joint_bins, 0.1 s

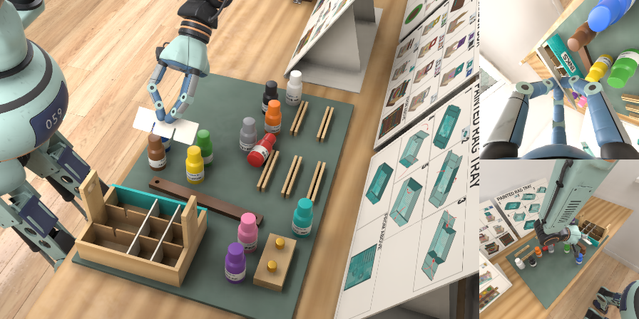R joints -15 27 119 -52 64 35, 362 -71 158, -11 -73 -67, 91 19 -36, 3, tips 0 -9 146, 9 5 146, -7 3 145. Torso joints 270. Base. Camera 676 -772 821, -17 68 -72, 97 26 2

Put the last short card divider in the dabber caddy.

135 119 132 136 115 114 0 128 128 128 128 128 128 128 128 128 128 128 128 128
